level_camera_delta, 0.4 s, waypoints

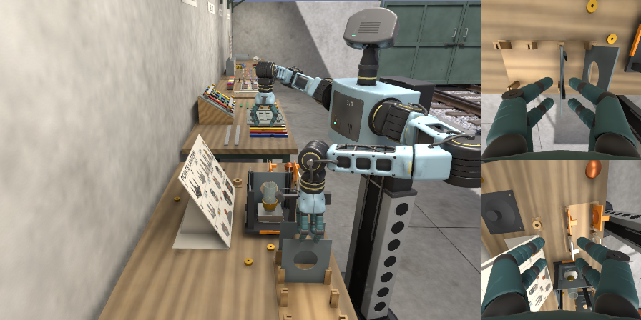R 102 381 1321, 0 100 0, 99 0 -16, 45, tips 19 -31 131, 19 31 131, -19 31 131, -19 -31 131. L 178 507 696, 1 100 0, 3 0 100, 22, tips 18 19 131, 19 -19 131, -19 -19 131, -19 19 131. Base. Camera 676, 0 39 92, 100 0 0

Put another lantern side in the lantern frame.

R500500500500500500501t500500500i500501500m500501500r500499500 L500519501501500501484t500492497i500514495m500514495r500488496 B500500500
